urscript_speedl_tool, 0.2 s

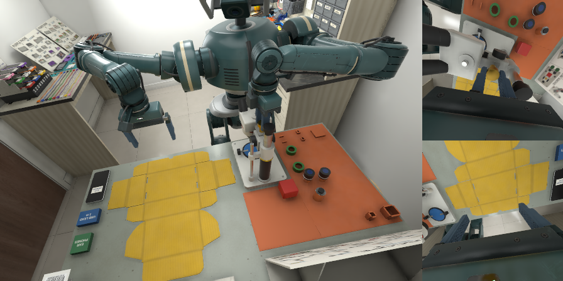R -239 421 424, 0 100 0, -99 0 -15, 110. L 99 429 456, 0 100 -1, 26 -1 -97, 27. Base. Camera 667, -10 73 68, 99 14 0

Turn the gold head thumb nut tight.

speedl(in_tool([0.000, 0.000, 0.000, 0.00, 0.00, 0.00]), a=5) # right
rq_move(0) # right
speedl(in_tool([0.000, 0.000, 0.000, -0.02, -0.02, 0.03]), a=5) # left
rq_move(159) # left
set_base([0.000, 0.000, 0.00])
